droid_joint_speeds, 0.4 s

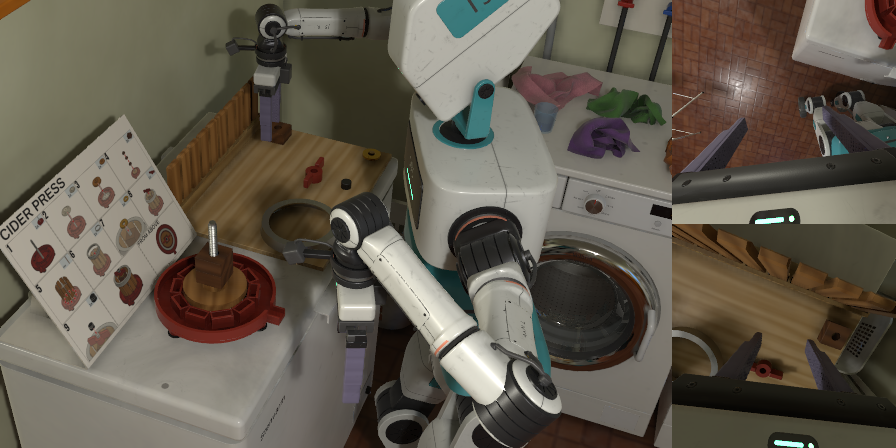R joints 102 86 -98 94 -88 93 20, 392 -523 116, 0 1 -100, -21 -98 -1, 74. L joints 153 82 -117 130 -60 111 -128, 270 340 259, 0 0 -100, 0 -100 0, 128. Torso joints 378. Base. Camera 377 1271 1243, -6 -78 -62, -100 5 5

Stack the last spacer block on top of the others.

[-0.19, 0.07, -0.01, -0.59, -0.02, -0.19, -0.24, 0.42, 0.00, 0.00, 0.00, 0.00, 0.00, 0.00, 0.00, 0.00, 0.000, 0.000, 0.000, 0.000]
